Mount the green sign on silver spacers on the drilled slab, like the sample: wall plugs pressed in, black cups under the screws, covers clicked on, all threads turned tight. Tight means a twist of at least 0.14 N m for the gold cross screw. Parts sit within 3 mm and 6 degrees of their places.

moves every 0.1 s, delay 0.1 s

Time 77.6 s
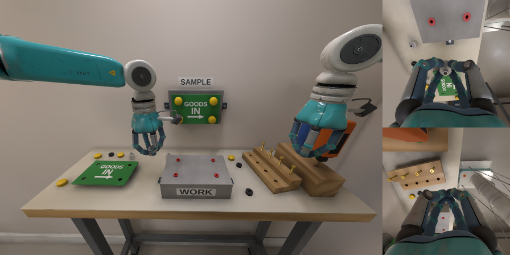C525 R571546314500600499428500431001t500493623i508500623m500507623r493500623e626475271 L471557332500600500562500422016t500514623i515500623m500484623r486500622e412490292 E500525

L551491487500497499500
L551491486500497499500
L551492486500497500500
L550494487500497500500
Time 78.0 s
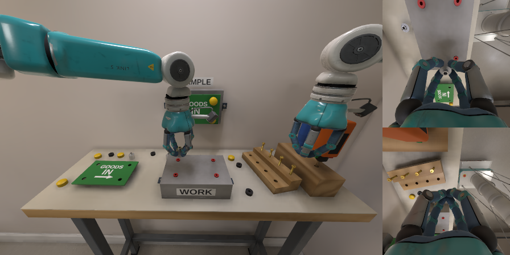C525 R571546314500600499428500431001t500493623i508500623m500507623r493500623e626475271 L494553326500600500566500425016t500514623i515500623m500484623r486500622e430489294 E500525

L546496488500497500500
L536502491
L525508493500498500500
L514514496i493499497m500509495r505499498
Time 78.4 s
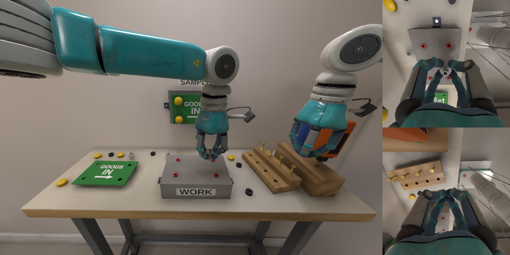C525 R571546314500600499428500431001t500493623i508500623m500507623r493500623e626475271 L514553321499600499569500427016t500514623i515500623m500484623r486500622e448489292 E500525

L507517498501499499500
L502515499
L500510499
L499506499
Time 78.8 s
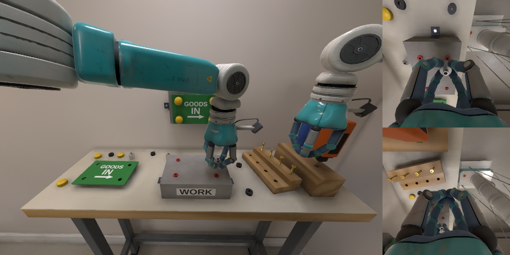C525 R571546314500600499428500431001t500493623i508500623m500507623r493500623e626475271 L518559320500600500570500429016t500514623i515500623m500484623r485500622e454492290 E500525

L500503499
L500501499
hold
hold
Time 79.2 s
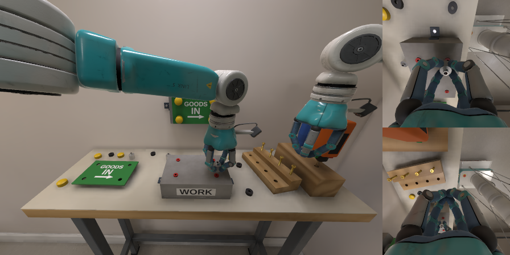C525 R571546314500600499428500431001t500493623i508500623m500507623r493500623e626475271 L518562320500600500570500429016t500514623i515500623m500484622r485500622e454494289 E500525

hold
Rt500503498
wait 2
Rt500499500i500500501m500499500r501500500 L500503497499500500500
Rt500501500i499500500 L500507496
Rt500501500m500498500r502500500 L500508496
L500507498i493499497r506499497
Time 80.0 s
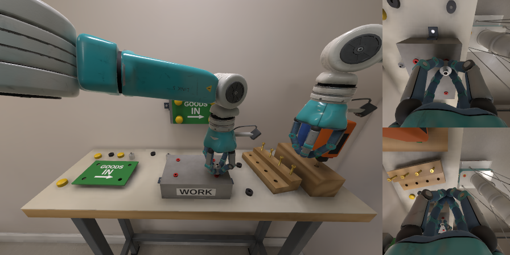C525 R571546314500600499428500431003t500492623i508500624m500508624r492500624e626475271 L518563320500600499570499429016t500514623i515500623m500484622r485500622e454495289 E500525

Rt500502499 L501505499i493499497r506499497
Ri497500499 L501503499i493499497r506499497
Rm500500499r501500499 L500502499
Rt500502500 Lt500493496i493499497r505499498
